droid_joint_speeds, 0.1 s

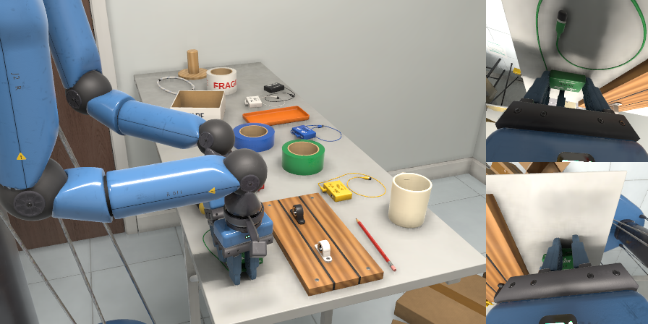R joints 4 -12 105 3 -94 -102, 357 -221 13, -1 5 -100, -99 -15 0, 22. L joints -45 5 83 18 -67 -40, 369 -164 21, 7 -47 -88, 99 15 0, 64. Torso joints 734. Base. Camera 156 -890 625, 26 84 -48, 95 -30 -1

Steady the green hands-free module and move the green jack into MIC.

[0.15, 0.04, -0.04, 0.00, 0.00, -0.15, 1.00, -0.01, 0.00, 0.00, -0.02, 0.00, 0.03, 0.42, 0.000, 0.000, 0.000, 0.00]
